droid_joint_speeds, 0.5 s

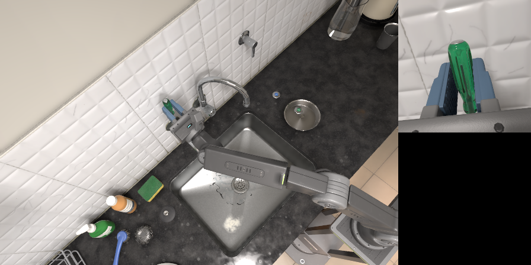R joints -28 44 54 50 -35 -52, 682 242 1257, 97 2 26, 2 -100 0, 21. Camera 290 356 1914, 37 -17 -91, -67 -73 -14

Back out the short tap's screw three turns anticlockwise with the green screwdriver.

[-0.15, 0.58, -1.06, 0.71, -0.83, -1.06, 1.00]
